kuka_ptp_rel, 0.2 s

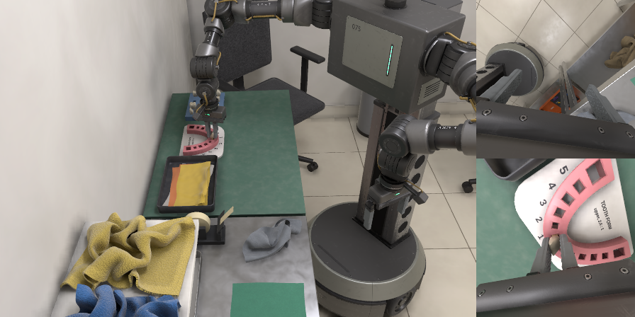R joints 89 53 -121 97 -59 -4 -85, 476 -418 53, 0 0 -100, 63 -78 0, 16. L joints 101 52 -119 132 -70 -8 -111, 379 328 149, 0 -1 -100, 99 -14 0, 108. Torso joints 756. Base. Camera 1190 850 1096, -42 -65 -63, -82 58 -5

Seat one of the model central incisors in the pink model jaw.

R: PTP_REL {A1 -0.42, A2 -0.17, A3 -0.02, A4 -0.26, A5 0.33, A6 -0.17, A7 -0.08}
R: GRIP(0.0)
